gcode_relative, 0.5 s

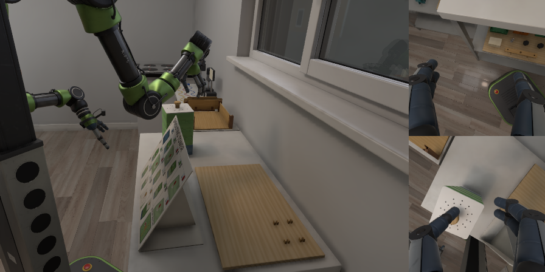R 578 -232 1194, 22 -4 -97, -18 -98 0, 59, tips 0 -39 145, 12 37 146, -12 37 146. L 360 131 947, 51 -19 -84, -60 -77 -19, 126, tips 0 75 145, 12 -74 147, -12 -74 147. Base. Camera -433 -860 1513, 80 44 -41, 50 -86 5

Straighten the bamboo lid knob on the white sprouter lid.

M2
